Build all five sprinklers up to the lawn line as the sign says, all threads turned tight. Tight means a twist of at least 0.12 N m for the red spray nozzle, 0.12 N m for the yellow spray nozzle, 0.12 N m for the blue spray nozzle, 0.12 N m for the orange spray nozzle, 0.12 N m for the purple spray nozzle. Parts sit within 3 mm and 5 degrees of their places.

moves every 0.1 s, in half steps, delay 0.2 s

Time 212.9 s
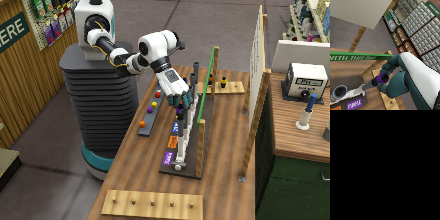C541 R507654431506599492560490420020t515528624i524564625m507563625r489543556l478542551e455656507

R496510504
R496508504
R498508504
R498508504
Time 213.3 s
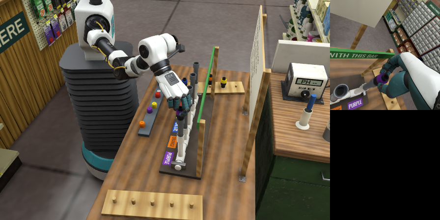C541 R507656432506599492560490420020t515528624i524564625m507563625r489543556l478542551e453659506

R498508504
R496510504
R496496502
hold
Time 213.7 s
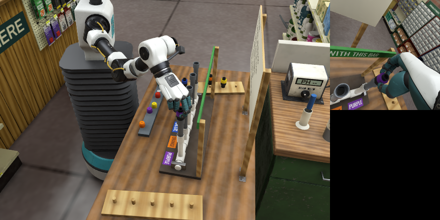C541 R507657432506599491560489420020t515528624i524564625m507563625r489543556l478542551e451661506

hold
hold
hold
R498496504
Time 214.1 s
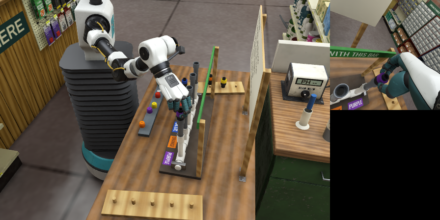C541 R507657431506599492560490420020t515528624i524564625m507563625r489543556l478542551e452660506

Rt502520494i499490497m499490496
R498498504t503525491i498487496m499487495
R498502502t503526491
R498506502t503527490i498487496m500486494
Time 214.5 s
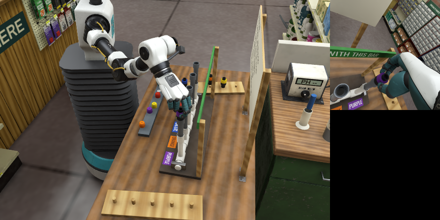C541 R507657432506599492560490420020t515528624i524564625m506563625r489543556l478542551e452660506

R498510504
R498516504m499486494
R498520502
hold
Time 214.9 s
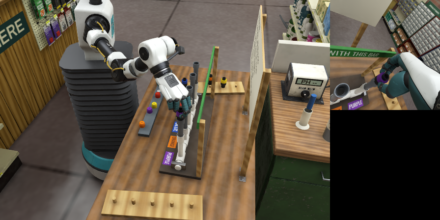C541 R507658432507599491559489420019t515529624i524564625m507563625r489543556l478542551e451661505

hold
R502520500
R502522500t503530488i497484494m500484493
R500526502
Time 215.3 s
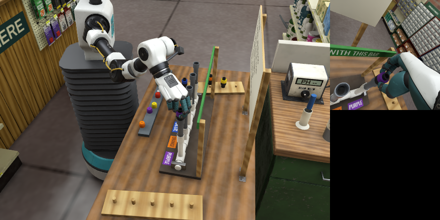C541 R507658432507599491559488420019t515530623i524564625m506563625r489543556l478542551e450662505

Rt503531488m500483493
R502524500
hold
hold
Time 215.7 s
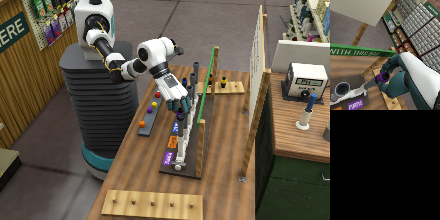C541 R507658432507599490559488420019t516530623i524565625m507564625r489543556l478542551e449662505

R502510500
R502498502
R502496502502500502500
hold
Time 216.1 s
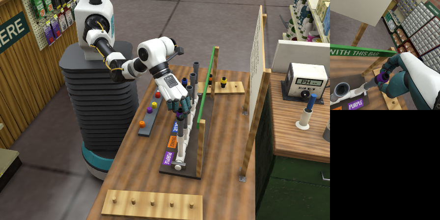C541 R507658432506599492560489420019t515529624i524564625m507563625r489543556l478542551e451661506

hold
R496494504t502524492i498488497m499488495
R496490506t501508498i499496499m499496498
Rt500499500i500501500m500501500
R496488506t500497500i500503500m500503500
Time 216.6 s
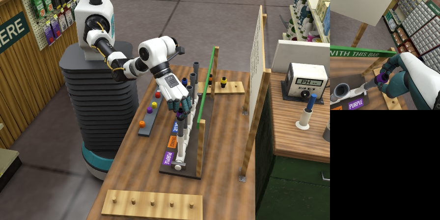C541 R507658432506599492560490420020t516529624i524564625m507563625r489543556l478542551e452660506

R496478506t500495500i500505500m501504500
R498462506t500488500i500513500m500513499r500498503l500499504
R504448512t500491500i500510500r500498506l500499503
R512436520i500505500m499507500r501498506l501498505
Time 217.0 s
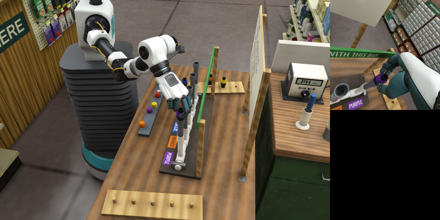C541 R507654432506599492560490420034t515522624i524572625m507570625r490542557l478541551e454657507

R531434542r500500502l500500503
R549440563500498500500r500500502l500500503
R563456579502496502500r500500502l500500503
R569468587l501500502
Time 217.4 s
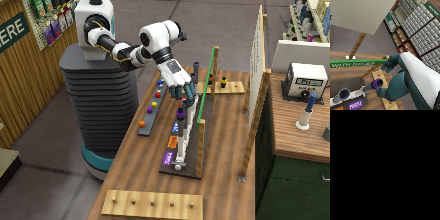C541 R513642439506599492560490421045t515516624i524577625m506577625r490541562l478540556e464647514

R573478591r500500502
R571486591500498500500r500500502l501500501
R571492593502496500500
R569498593502496502500l500499501
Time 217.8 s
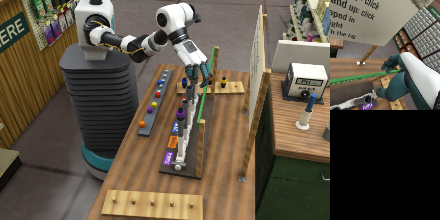C541 R526638454506600493561491421045t515516624i524577625m506577625r490541565l479540558e473645525

R567502595500496502500
R567504599500496500500
R563508599
R561510599500498500500
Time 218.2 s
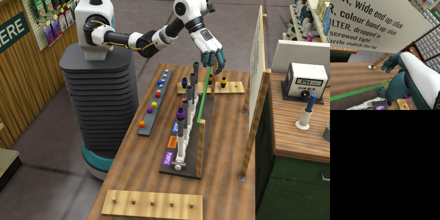C541 R542638476505600494564492423045t515516624i524577625m506577625r490540566l478539560e481646536

R559516599500498500500
R559518601500496498500
R555522599
R553526599
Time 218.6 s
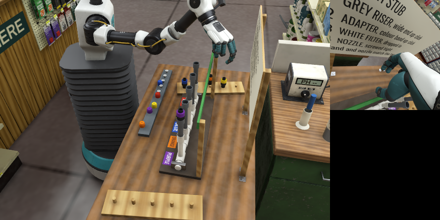C541 R553641493505600494564492424045t515516624i524577625m506577625r490540566l478539560e487650548

R549532599498498500500
R545538599498496500500
R541548599
R533554596500496498500
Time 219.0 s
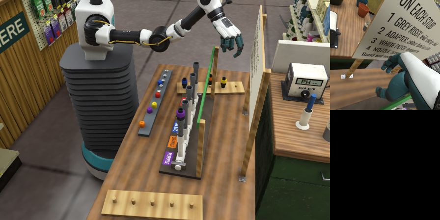C541 R565649516506600493566491426045t515516624i524577625m506577625r490540566l478539560e490655560

R525568590500496498500
R517576582500494498500
R505586574500494500500
R495594566500494500500
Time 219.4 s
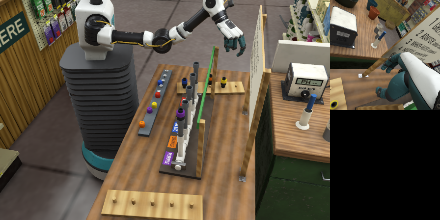C541 R571662534507599493568490427045t515516624i524577625m506577625r490540566l478539560e490666571

R489598556500496500500
R487602552500494500500
R487600546
R488594536500496500500
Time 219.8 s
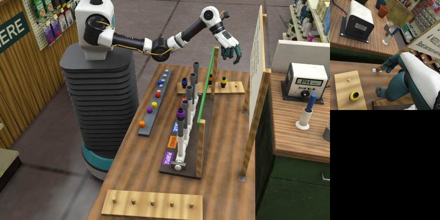C541 R570680545508599493570490430045t515516624i524577625m506577625r490540566l478539560e485684578

R492576526
R496552514
R498524506
hold
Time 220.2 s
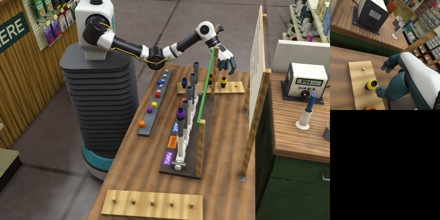C541 R568698551508599493572490432045t515516624i524577625m506577625r490540566l478539560e479695582

hold
hold
R496516500t500505500i499495500m500495500
R496534498
R496542498i500495500m500495500
